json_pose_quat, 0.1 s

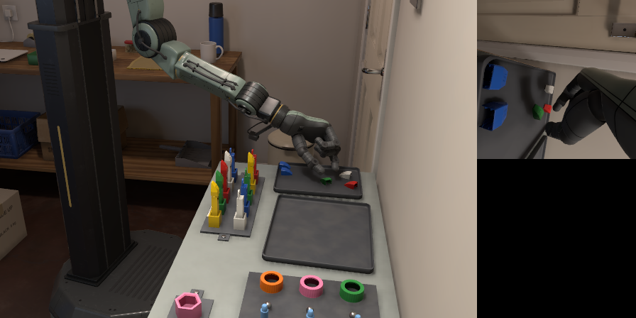R 688 -110 49, 60 -55 -58, 68 74 1, 13, tips 19 34 148, 21 79 150, 8 53 89, -13 48 79. Base. Camera 864 -1290 617, -30 85 -42, 94 34 1
{"arm": {"position": [0.688, -0.110, 0.049], "rotation": [0.426, 0.324, 0.829, -0.163], "gripper": 0.013, "thumb": [0.019, 0.034, 0.148], "index": [0.021, 0.079, 0.150], "middle": [0.008, 0.053, 0.089], "ring": [-0.013, 0.048, 0.079]}, "base": [0.000, 0.000, 0.000]}

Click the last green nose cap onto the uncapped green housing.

{"arm": {"position": [0.688, -0.111, 0.046], "rotation": [0.432, 0.318, 0.828, -0.164], "index": [0.020, 0.078, 0.150]}}
